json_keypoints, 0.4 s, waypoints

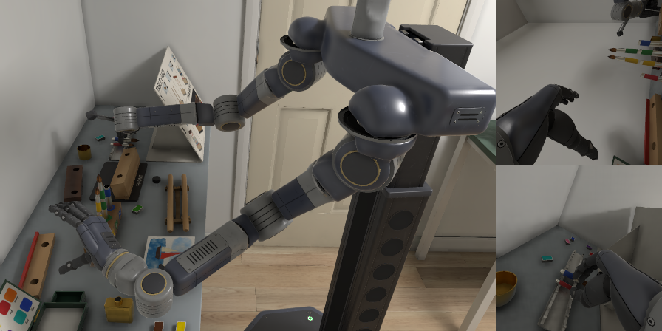R 581 -533 52, 18 -31 -93, -11 -95 29, 14, tips 15 32 124, 23 62 125, 6 62 126, -10 40 66, -22 39 60. L 631 102 179, 88 -32 -34, -3 69 -72, 96, tips 15 12 123, 21 -106 124, 4 -106 125, -13 -107 122, -28 -104 102. Base. Camera 410 777 788, -17 -82 -54, -98 16 7
{"right": {"points": [559.3, -495.5, 164.3, 583.3, -516.5, 47.4, 579.3, -549.1, 57.4], "thumb": [15.1, 32.3, 124.3], "index": [23.5, 61.6, 125.1], "middle": [6.1, 61.6, 125.6], "ring": [-9.7, 40.0, 66.4], "little": [-21.6, 39.2, 60.0]}, "left": {"points": [525.3, 140.3, 220.7, 629.5, 142.5, 137.6, 633.1, 61.9, 221.0], "thumb": [15.0, 12.0, 123.1], "index": [21.1, -105.7, 124.2], "middle": [4.0, -106.2, 125.3], "ring": [-12.5, -106.9, 121.5], "little": [-28.1, -104.4, 102.2]}, "base": [0.0, 0.0, 0.000]}

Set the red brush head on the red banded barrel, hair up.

{"right": {"points": [570.3, -506.1, 136.3, 594.9, -527.1, 19.4, 590.8, -560.1, 29.7], "thumb": [15.1, 31.4, 123.7], "index": [23.5, 61.9, 125.1], "middle": [6.0, 61.5, 125.6], "ring": [-9.8, 39.9, 66.5], "little": [-20.6, 39.5, 59.5]}, "left": {"points": [525.8, 140.2, 220.5, 630.0, 142.5, 137.4, 633.6, 61.9, 220.8], "index": [21.1, -105.6, 124.2]}}
